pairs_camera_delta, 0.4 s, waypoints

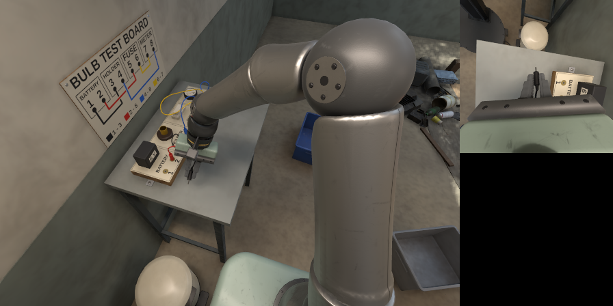R -118 61 674, -28 75 60, -96 -23 -15, 11. Camera 1504, 0 -58 -81

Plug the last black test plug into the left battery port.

position x=-37 y=-21 z=+4 rotation rx=+21.4 ry=-8.7 rz=-9.4 grip=-11
